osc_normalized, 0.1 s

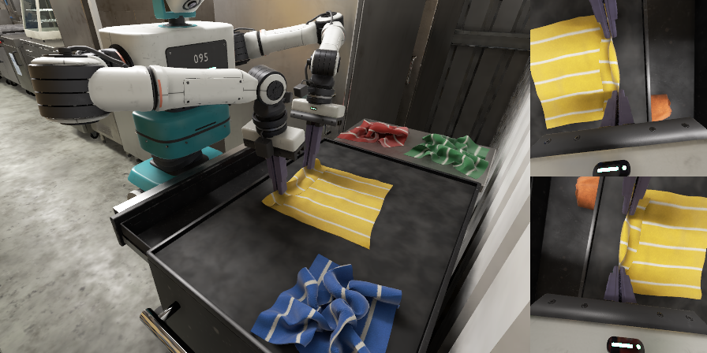R 450 -55 988, 1 21 -98, 100 5 3, 2. L 445 88 988, 4 -20 -98, -100 -5 -3, 3. Base. Camera 780 -538 1382, -52 67 -53, 79 61 0

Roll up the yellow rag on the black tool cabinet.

[-0.011, -0.005, 0.025, 0.000, 0.045, -0.002, 1.00, -0.014, -0.004, 0.022, 0.001, 0.044, 0.000, 1.00, 0.000, 0.000, 0.000]
